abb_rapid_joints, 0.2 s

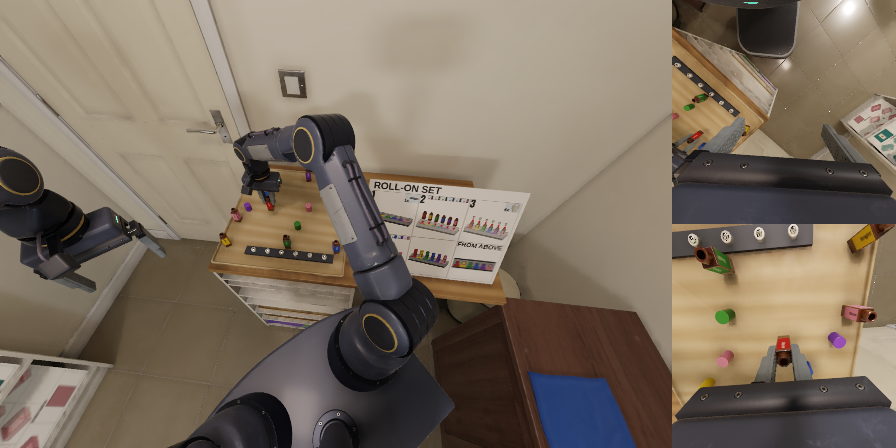R joints -5 58 -2 63 -21 61 56, 616 -168 91, 0 0 -100, 66 75 0, 20. L joints -16 13 4 95 -20 80 25, 413 168 324, 0 0 -100, 0 100 0, 110. Torso joints 586. Base. Head -35 55. Camera 33 -41 739, 47 -33 -82, -58 -82 0
T_ROB_R: MoveAbsJ [-5.3,58.2,-1.9,63.2,-21.2,61.5,56.0], vmax, fine, tool0;
T_ROB_R: g_MoveTo 19.7;
T_ROB_L: MoveAbsJ [-15.8,12.7,4.0,95.3,-20.0,79.7,24.7], vmax, fine, tool0;
T_ROB_L: g_MoveTo 110.0;
Set_torso [586.0];
Set_base [0.0,0.0,0.0];
Set_head [-35.2,55.1];

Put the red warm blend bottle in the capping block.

T_ROB_R: MoveAbsJ [-2.4,52.3,-2.6,68.2,-20.9,61.1,53.8], vmax, fine, tool0;
T_ROB_R: g_MoveTo 0.2;
